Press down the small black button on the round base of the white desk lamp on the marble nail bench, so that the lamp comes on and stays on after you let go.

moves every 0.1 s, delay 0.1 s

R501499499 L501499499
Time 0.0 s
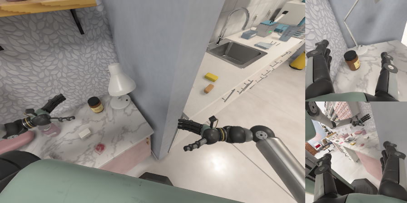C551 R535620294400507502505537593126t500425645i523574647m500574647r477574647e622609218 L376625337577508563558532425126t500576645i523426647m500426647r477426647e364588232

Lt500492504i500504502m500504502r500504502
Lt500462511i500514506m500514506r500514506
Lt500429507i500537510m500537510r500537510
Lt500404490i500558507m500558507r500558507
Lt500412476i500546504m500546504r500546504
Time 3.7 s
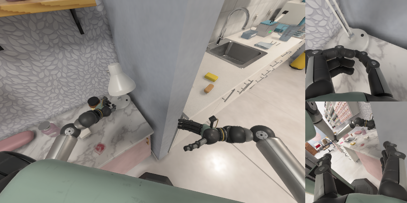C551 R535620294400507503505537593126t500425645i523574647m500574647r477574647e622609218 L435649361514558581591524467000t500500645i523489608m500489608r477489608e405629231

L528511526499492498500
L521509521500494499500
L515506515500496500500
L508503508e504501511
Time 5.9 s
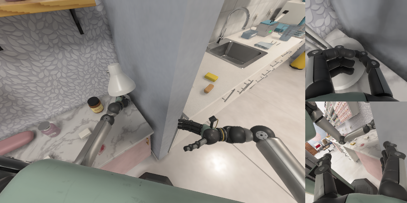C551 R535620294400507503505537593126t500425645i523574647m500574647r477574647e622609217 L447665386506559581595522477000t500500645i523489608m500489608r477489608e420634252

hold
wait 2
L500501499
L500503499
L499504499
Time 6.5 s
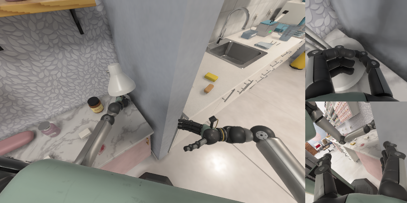C551 R535620294400507503505537593126t500425645i523574647m500574647r477574647e622609218 L447666386506559581595522477000t500500645i523489608m500489608r477489608e420634252

L499503500
L499503500
L500504499
L500504499
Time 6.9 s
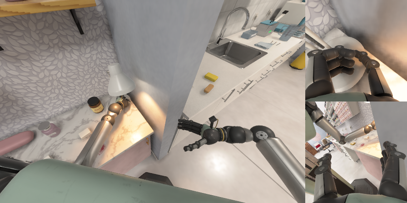C551 R535620294400507503505537593126t500425645i523574647m500574647r477574647e622609218 L447667387507558581595522477000t500500645i523489608m500489608r477489608e420634252

L499499499
Lt500501501
hold
Lt500501501
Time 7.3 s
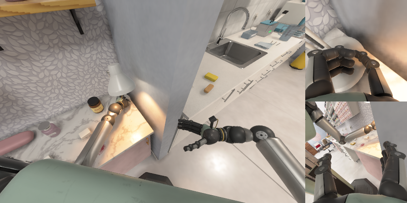C551 R535620294400507502505537593126t500425645i523574647m500574647r477574647e622609218 L447667387506559581595522477000t500499644i523489608m500489608r477489608e420634252

Lt500502501
hold
L500499499t500502501
L499493495
L497486490
L493480479t500501501
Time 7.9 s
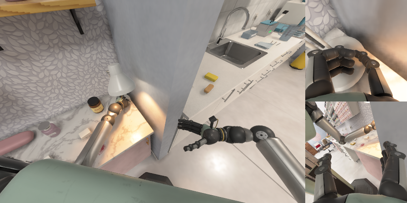C551 R535620294400507503505537593126t500425645i523574647m500574647r477574647e622609217 L447665385506559581595522477000t500500645i523489608m500489608r477489608e419634250

L489480466t500499500
L487483460
L487486458e485495462
L487487459e485492463
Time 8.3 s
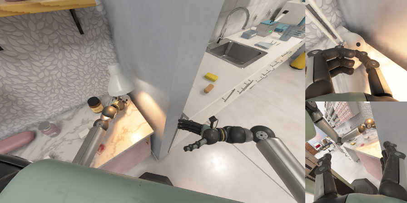C551 R535620294400507502505537593126t500425645i523574647m500574647r477574647e622609218 L442658371506559581595521477000t500500646i523489608m500489608r477489608e414633236

L487487460e486490462
L490489467
L493492476
L496495487
